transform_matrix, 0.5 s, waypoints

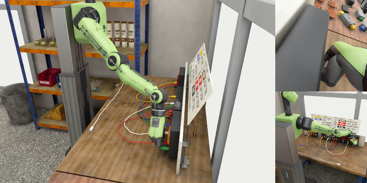R 543 -569 36, 22 19 -96, -27 -93 -24, 0, tips 14 39 106, 19 53 108, 7 45 63, -10 43 55. Base. Camera 561 -1388 697, -15 89 -44, 99 16 0
matrix: 0.938 -0.267 0.222 0.543 -0.310 -0.932 0.187 -0.569 0.157 -0.245 -0.957 0.036; gripper: 0.000; thumb: 0.014 0.039 0.106; index: 0.019 0.053 0.108; middle: 0.007 0.045 0.063; ring: -0.010 0.043 0.055
base: 0.000 0.000 0.000

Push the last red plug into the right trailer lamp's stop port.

matrix: 0.941 -0.282 0.187 0.540 -0.318 -0.926 0.204 -0.569 0.116 -0.251 -0.961 0.036; thumb: 0.018 0.035 0.106; index: 0.018 0.059 0.108; middle: 0.006 0.045 0.071; ring: -0.010 0.040 0.061
base: 0.001 0.000 0.003
